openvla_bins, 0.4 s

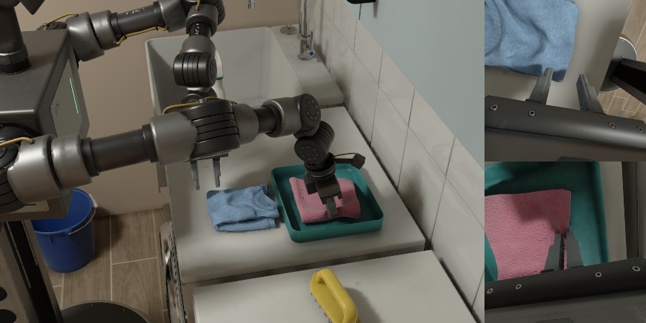R 211 110 1417, 27 74 62, 18 60 -78, 6. L -87 52 1467, 6 90 43, -98 13 -13, 39. Base. Camera 995, -3 -80 -61

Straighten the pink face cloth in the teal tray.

128 133 129 127 128 128 10 128 128 128 128 128 128 91 128 128 128
